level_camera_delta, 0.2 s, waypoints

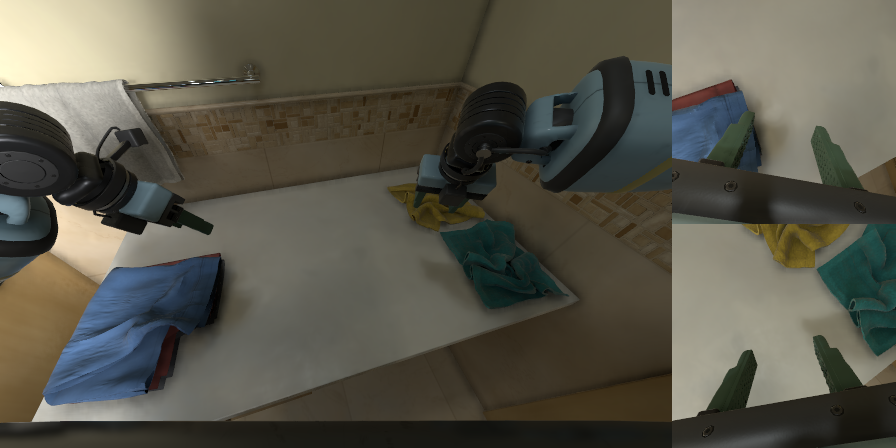R 207 307 355, 9 93 36, 97 0 -24, 60. L -268 297 287, 22 90 38, 94 -9 -33, 61. Base. Head 0 46. Camera 1331, 0 72 70, 100 0 0

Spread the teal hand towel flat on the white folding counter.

R499500499500500500500 L500500500500500500500 B509469500
